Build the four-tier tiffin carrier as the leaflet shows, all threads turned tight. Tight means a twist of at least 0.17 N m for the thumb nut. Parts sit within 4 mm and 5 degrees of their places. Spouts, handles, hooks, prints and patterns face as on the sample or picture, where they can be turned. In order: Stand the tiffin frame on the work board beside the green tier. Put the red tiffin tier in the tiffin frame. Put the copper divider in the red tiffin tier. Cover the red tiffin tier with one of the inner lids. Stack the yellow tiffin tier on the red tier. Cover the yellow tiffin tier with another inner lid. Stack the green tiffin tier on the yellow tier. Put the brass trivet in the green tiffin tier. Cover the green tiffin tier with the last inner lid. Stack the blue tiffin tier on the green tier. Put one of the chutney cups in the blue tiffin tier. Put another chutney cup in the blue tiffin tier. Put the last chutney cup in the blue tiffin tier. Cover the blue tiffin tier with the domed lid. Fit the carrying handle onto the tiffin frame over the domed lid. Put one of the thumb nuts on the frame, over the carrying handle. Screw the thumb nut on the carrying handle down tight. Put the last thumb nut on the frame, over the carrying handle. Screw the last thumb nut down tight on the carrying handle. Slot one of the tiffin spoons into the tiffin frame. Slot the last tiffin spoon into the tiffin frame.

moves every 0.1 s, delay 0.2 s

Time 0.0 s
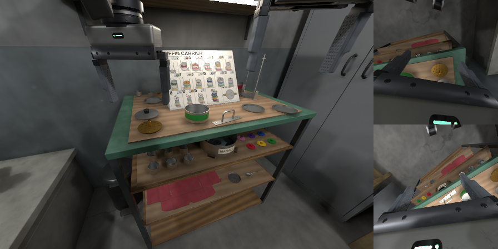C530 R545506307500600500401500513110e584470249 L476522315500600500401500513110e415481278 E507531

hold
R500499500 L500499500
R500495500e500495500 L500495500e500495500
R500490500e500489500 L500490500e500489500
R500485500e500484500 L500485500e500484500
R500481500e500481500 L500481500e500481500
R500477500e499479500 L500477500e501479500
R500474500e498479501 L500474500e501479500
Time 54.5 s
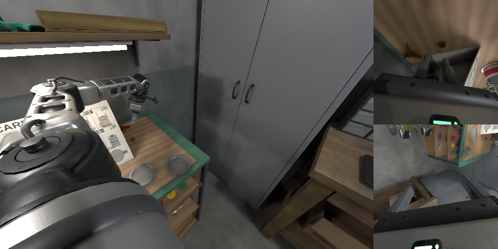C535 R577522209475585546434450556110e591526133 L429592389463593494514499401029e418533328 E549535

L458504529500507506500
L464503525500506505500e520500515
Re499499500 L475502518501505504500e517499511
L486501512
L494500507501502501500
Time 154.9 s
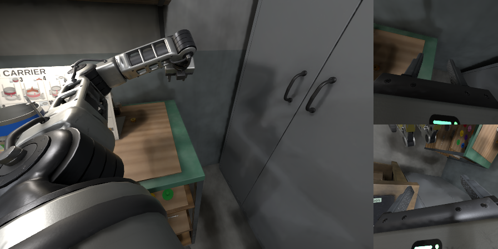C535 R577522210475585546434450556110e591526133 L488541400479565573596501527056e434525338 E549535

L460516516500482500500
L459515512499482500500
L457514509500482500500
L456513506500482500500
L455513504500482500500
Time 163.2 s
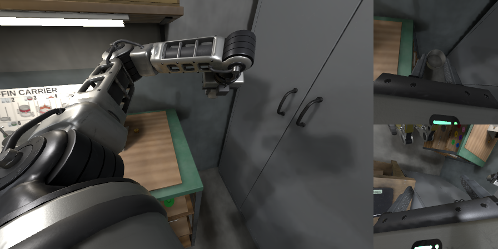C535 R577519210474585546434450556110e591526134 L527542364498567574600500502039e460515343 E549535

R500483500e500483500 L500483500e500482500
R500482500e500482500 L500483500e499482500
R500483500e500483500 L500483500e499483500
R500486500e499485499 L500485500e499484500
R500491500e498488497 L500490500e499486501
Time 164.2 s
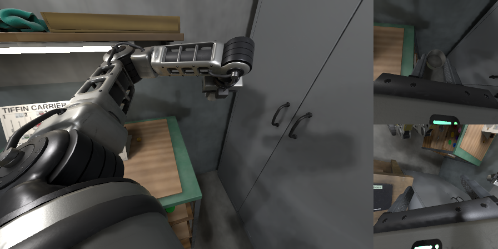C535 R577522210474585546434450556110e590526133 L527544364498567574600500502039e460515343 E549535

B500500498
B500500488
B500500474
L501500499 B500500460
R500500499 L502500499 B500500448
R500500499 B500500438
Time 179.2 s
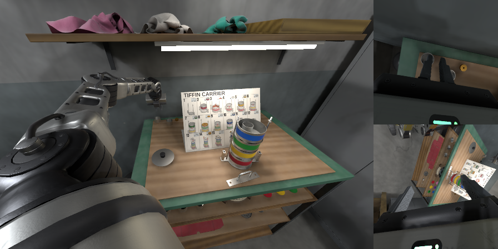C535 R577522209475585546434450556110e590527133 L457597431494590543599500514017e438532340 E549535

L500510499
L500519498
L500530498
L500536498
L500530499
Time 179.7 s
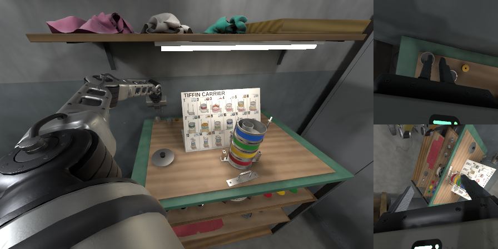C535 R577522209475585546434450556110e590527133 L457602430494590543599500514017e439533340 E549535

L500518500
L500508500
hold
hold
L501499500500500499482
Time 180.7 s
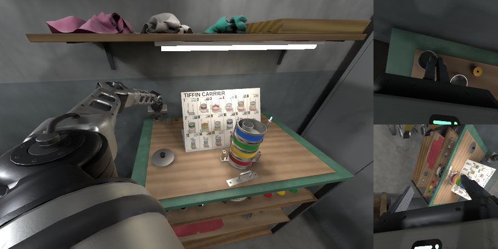C535 R577522209475585546434450556110e590527133 L457615430495590544599499514006e443538341 E549535

L501484497
L506481487
L513480476500501501500
L517480466
L520480460500501500500
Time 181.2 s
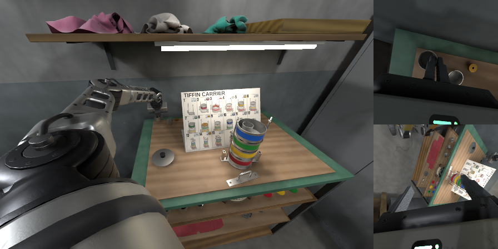C535 R577522209474585546434450556110e590527133 L458609427495590544599499514005e438535340 E549535

L522479457
L523479457
L523480457499501500500
L522480457
L522480457499501500500e491504493
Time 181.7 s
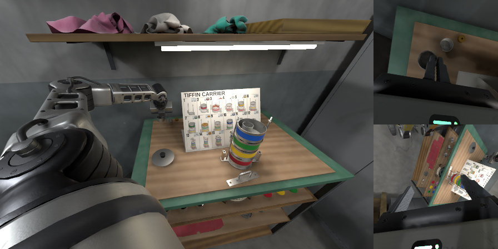C535 R577522209474585546434450556110e590527133 L469597405495589545599500512005e422533331 E549535

L524480457499501500500e496504496
L526478460499501500500
L529477463
L533476466
L536475470499501500500e523488517
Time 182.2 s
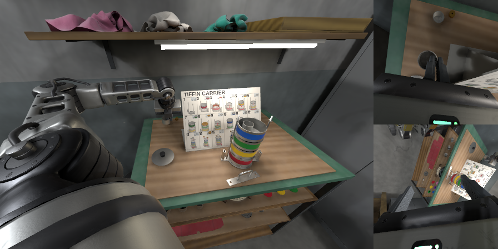C535 R577521209475585546434450556110e591526133 L482584382496589545599500510005e418533328 E549535

Re499499500 L538474476e529482519
L540473481e536479520
L541472484e539478518
L542473485e541477515
L542472485
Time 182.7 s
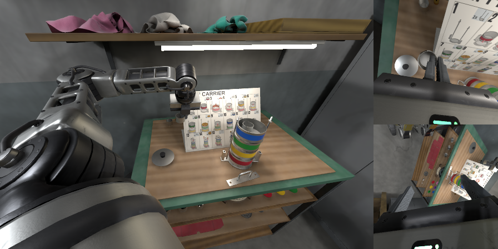C535 R577522209475585546434450556110e591527133 L502571367496590544600500509005e432526337 E549535

L542472485
L542473486
L543475485
L545480484
L547485484e547483495
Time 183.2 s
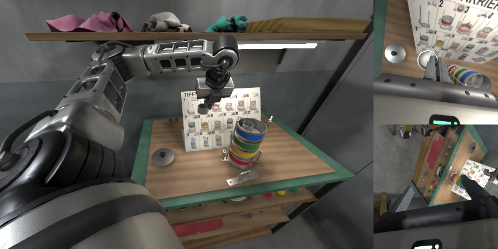C535 R577521209475585546434450556110e591526133 L525555358496590544600500509005e456513342 E549535

L548491484e547486492
L548496483e547490489
L544502484
L537505487
L526505491
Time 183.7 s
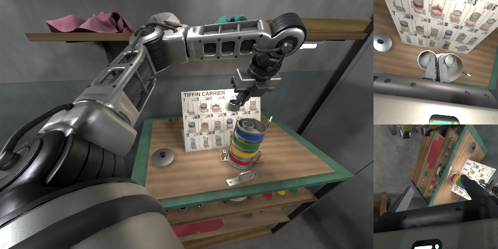C535 R577522209475585546434450556110e591526133 L551548349496590544600500510005e483505339 E549535

L515503494
L507501497
hold
hold
hold
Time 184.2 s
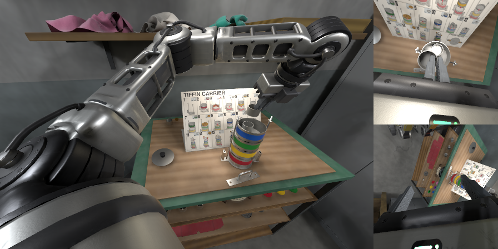C535 R577522209475585546434450556110e591526133 L564550344496590544600500509005e495505335 E549535

hold
hold
L499500501
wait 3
L499507500
L499516500499501500500
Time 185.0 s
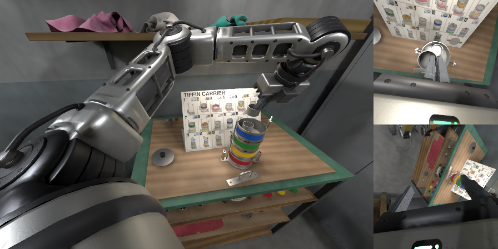C535 R577522209475585546434450556110e591526133 L563550344496590544600500509005e495505335 E549535

L499525500
L500530500
L500533500
L500532500
L500527500
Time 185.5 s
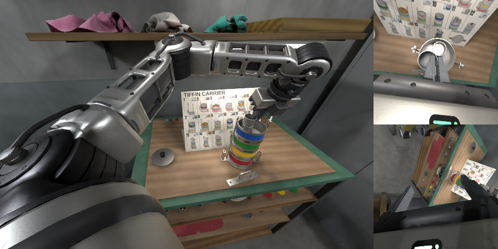C535 R577522209475585546434450556110e591526133 L563561344497590543600500508005e495510336 E549535

L500521500
L500514500
L500509500
L500505500
hold
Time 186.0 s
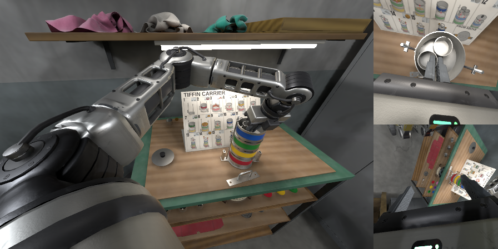C535 R577522209475585546434450556110e591526133 L563573344497590543600500508005e495516338 E549535

hold
L500500500500500500510
L500500500500500500505
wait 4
L500495500
L500487500
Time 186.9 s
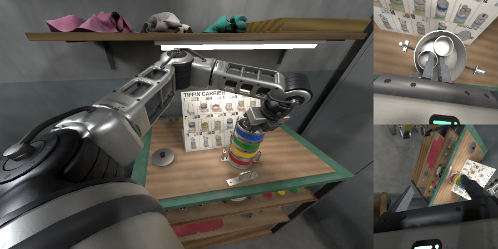C535 R577522209475585546434450556110e591526133 L563574344497590543600500508010e495517338 E549535

L499479499
L497475497499501500500
L488478491498504500500
L476487482496508500500e474490506
L464494481494512500507
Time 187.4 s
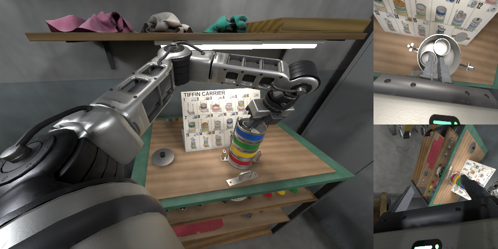C535 R577522209474585546434450556110e591526133 L563566344497590543600500508010e494513338 E549535

L455499487494514500500
L451504499495514501500
L452509512496512501500
L455513522497511501500
L457515527498510501500
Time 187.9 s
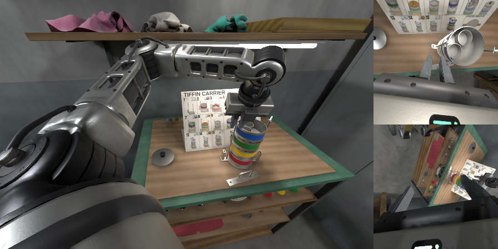C535 R577521209474585546434450556110e591526133 L542563337505594534599499486017e471513343 E549535

L458515529498509501500
L459514530498509501500
L459514530499509501500
L460514530499509501500
L460515529499509501500
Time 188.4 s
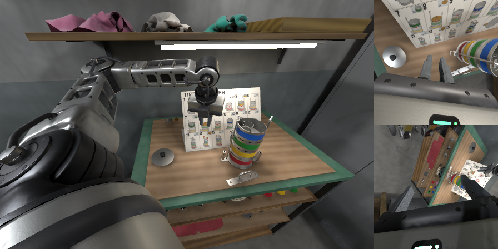C535 R577521209474585546434450556110e591526133 L518570352511595528594499467017e441524341 E549535

L459515529499509501500
L460514531499509501500
L463515533499508501500
L467516536499507501500
L471516540500507501500
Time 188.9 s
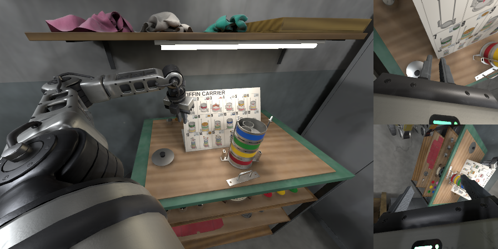C535 R577521209474585546434450556110e591526133 L496578369514596524587500451017e421532330 E549535

L477516544500506501500
L484517546499504501500
L489517548
Re499500500 L492517549500502501500e530493520
L495516547e535493521
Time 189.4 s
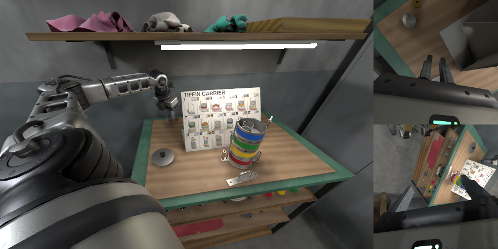C535 R577521209475585546434450556110e591526133 L481588392515597520581500442017e422532331 E549535

L497512543e538495520
L497511533500501501500e534501516
L499507523
L500504512
hold
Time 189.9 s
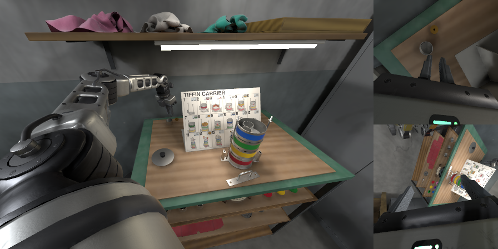C535 R577522209475585546434450556110e591526133 L478596416514597519580500440017e440530341 E549535

hold
L501500500
hold
L501505500
L501514500
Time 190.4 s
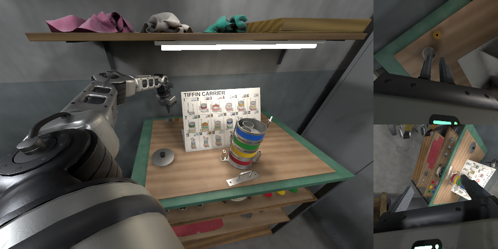C535 R577522209475585546434450556110e591526133 L478597419514597519580500440017e444531342 E549535

L501525500
L501535500
L500534500500500499500
L500525500
L500513500
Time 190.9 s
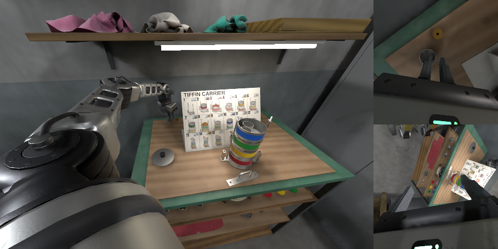C535 R577522209475585546434450556110e591526133 L478610419514597519580500440017e447535343 E549535

hold
L500500500
L500500500500500500482
hold
hold
hold
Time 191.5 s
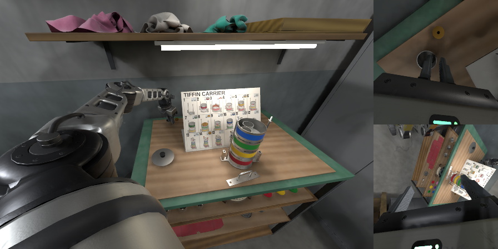C535 R577522209475585546434450556110e591526133 L478615419515597519580500440017e449538343 E549535

L500499500
L500492499
L500483496500501500500
L501477484500503500500
L501475472500505500500
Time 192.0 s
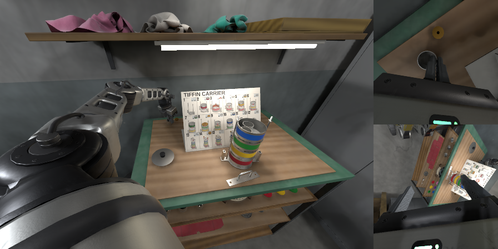C535 R577522209474585546434450556110e591526133 L478613419515597519580500440004e448538343 E549535

L501474461500507500500
L502474455500508500500
L503474453499508499500
L503473453499508499500
L505473453499509500500
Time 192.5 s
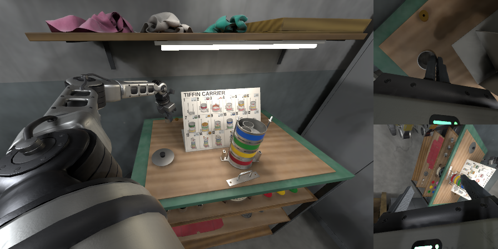C535 R577522209474585546434450556110e591526133 L479599402517597519573501432004e428532335 E549535

L509473453499511500500
L515474455499513500500
L519474456499514500500
L524474458499516500500e500502499
L529475460499517500500e507500506
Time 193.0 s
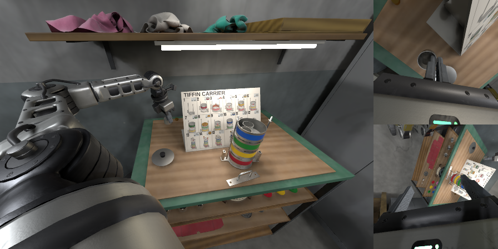C535 R577522209474585546434450556110e591526133 L483584377521597515559500419004e414534324 E549535

L532476463499518501500
L534477464500519501500
L534477464500519500500
L534477465499518500500
L534477465499518500500
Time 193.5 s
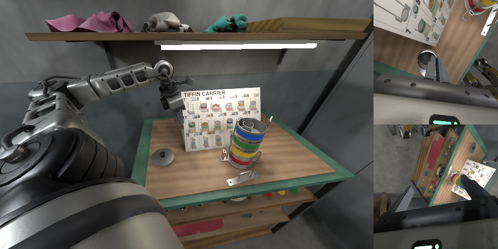C535 R577521209475585546434450556110e591526133 L498570355523597508530501405004e418532328 E549535

L534477465500518500500e529482517
L535477468500518500500e533477516
L538479472500518499500
L543482479500518499500
L548485487500518500500
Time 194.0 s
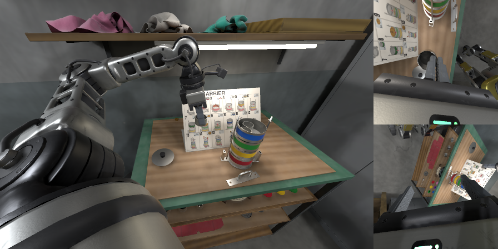C535 R577522209475585546434450556110e591526133 L517558336524597500495501400004e434523338 E549535

L551490498500516500500
L552494506499514500500
L551497513500512499500
L550499517500511499500
L545499517500510500500
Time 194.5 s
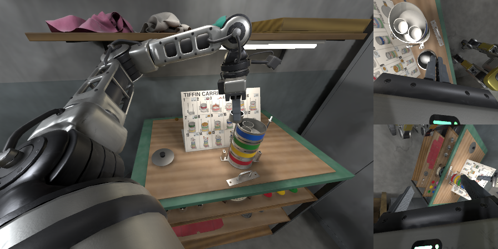C535 R577522209475585546434450556110e591526133 L544550330522597491464500407004e462514343 E549535

L539500515500508500500
L527500511501505499500e527497494
L516500507501503499500e515496495
L506499504
L501500502
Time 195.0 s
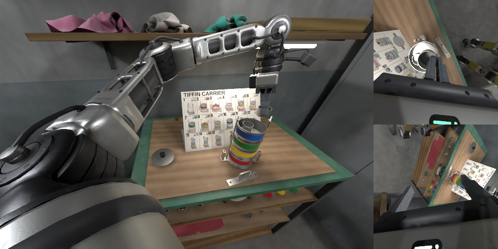C535 R577522209475585546434450556110e590526133 L566550337520597487448499415004e485513341 E549535

hold
hold
L500507501501500501500
L500516502
L500525501
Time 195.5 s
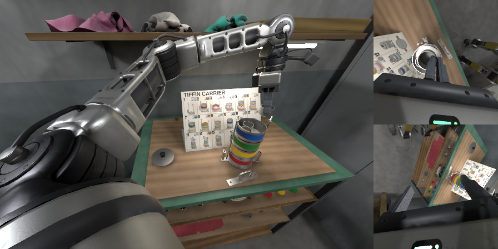C535 R577521209475585546434450556110e591526133 L568550338521597487447500415004e486512340 E549535

L500531501
L500533500
L500532500
L500527500
L500521500
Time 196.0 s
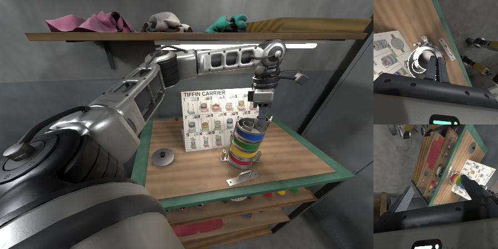C535 R577521209475585546434450556110e591526133 L568563339520597488447500415004e486518342 E549535

L500514500
L500509500
hold
hold
hold
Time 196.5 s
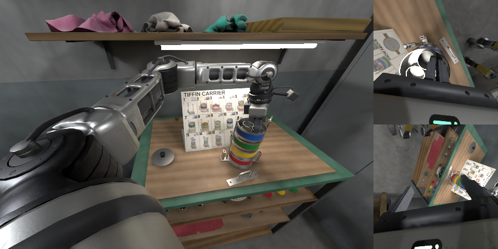C535 R577521209475585546434450556110e591526133 L568574339520597488447500415004e485522343 E549535

L500501500500500501510
L500501500500500501506
L500500500
hold
L500495500
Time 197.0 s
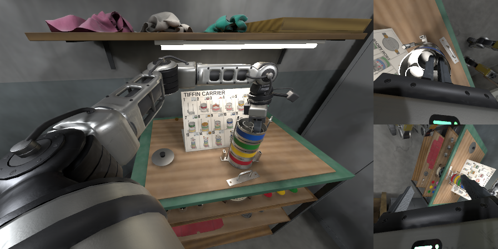C535 R577521209475585546434450556110e591526133 L568574339519597488447500415010e486523342 E549535

L500486499
L499474499501500500500
L498461499
L491461497500501501500
L478473494500503502500
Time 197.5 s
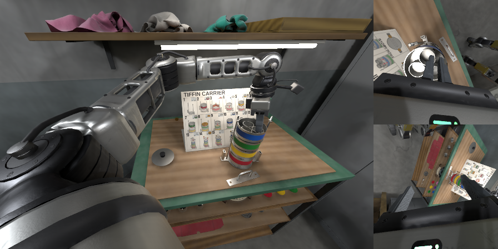C535 R577521209474585546434450556110e591526133 L568566339519597489447501415010e486520342 E549535

L465487492501504502536e470492504
L454498490502505502500e460496505
L447507491502505503500
L446512495502505504500
L447515499502506504500
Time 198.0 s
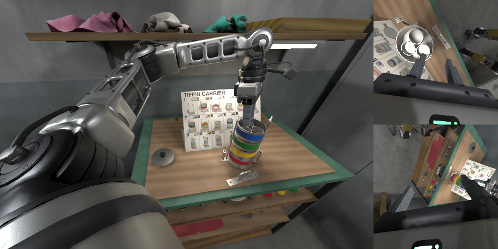C535 R577522209474585546434450556110e591526133 L550557335515598490441501419046e473514343 E549535

L447519502502506503500
L449523506502506503500
L451526509502505504500
L453527511502505504500
L454528512502505503500
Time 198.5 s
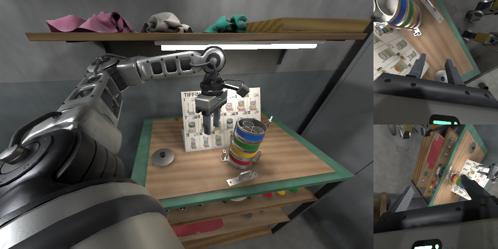C535 R577522209474585546434450556110e591526133 L521567336509599493433501426046e447522342 E549535

L454529512502505503500
L454528513502505502500
L455528513502505502500
L455528513502505503500
L457527512502505503500
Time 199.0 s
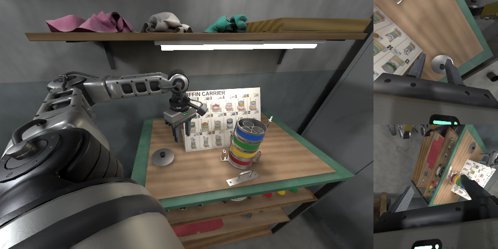C535 R577522209474585546434450556110e591526133 L495582343504600496426500432046e425531333 E549535

L461524511502504502500e477508475
L469519509502503502500
L480512506502502501500
L489507503
hold
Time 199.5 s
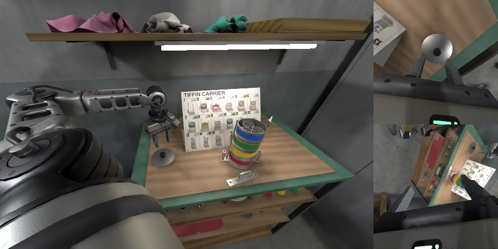C535 R577522209475585546434450556110e591526133 L475596349500600500421500438046e410535320 E549535

hold
hold
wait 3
L501500500
hold
hold
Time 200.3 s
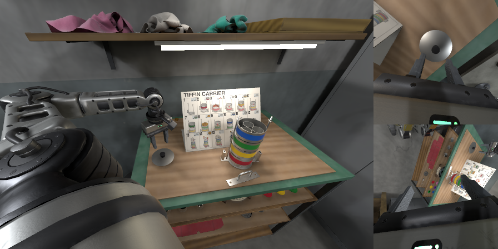C535 R577522209475585546434450556110e591526133 L473597349500600500421500439046e409535318 E549535

hold
L500509500
L500520500
L499531501
L499536501
L500529500
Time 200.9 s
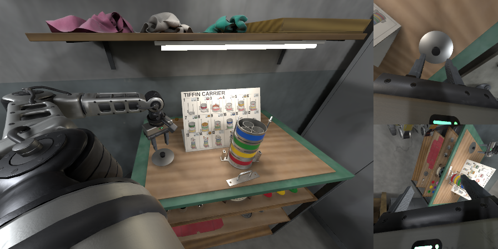C535 R577522209475585546434450556110e591526133 L474601349500600500421500439046e409535319 E549535

L500518500
L500508500
hold
L500500500
L500500500499500500460
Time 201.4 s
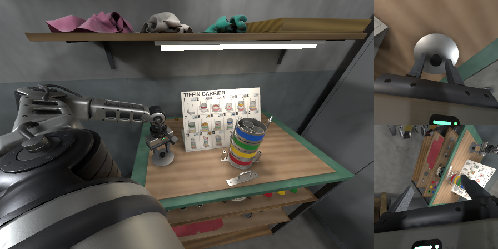C535 R577522209475585546434450556110e591526133 L473614350500600500421500439046e412534322 E549535

L500500500499500500460
L500500500500500500468
hold
L500498500
L501491500
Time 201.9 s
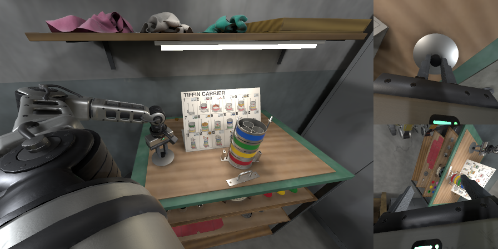C535 R577522209475585546434450556110e591526133 L473614350500600500421500439024e412534322 E549535

L504481499
L515472498500501500500
L526465497500502500500
L534462496500503500500
L537461495500503500500
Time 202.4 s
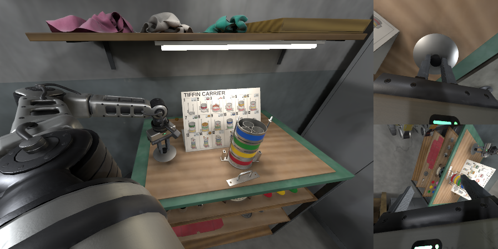C535 R577522209475585546434450556110e591526133 L478604349500600500420500439024e412534322 E549535

L538461495500502500500
L538462494500502500500
L538462492500503499500
L538462490500503499500e533484518
L537462489e535478516
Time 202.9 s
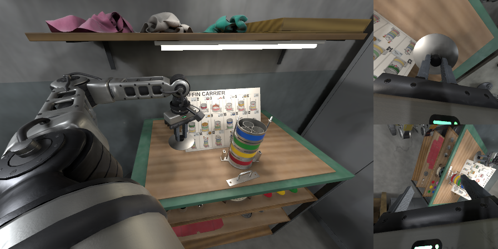C535 R577522209475585546434450556110e591526133 L500581345500600500417500444024e429530335 E549535

L537461488500502500500e536479514
L536462486500503499500e537481511
L536463484501503499500e538479508
L538464486501502499500e541478505
L541467489500502500500e544477502
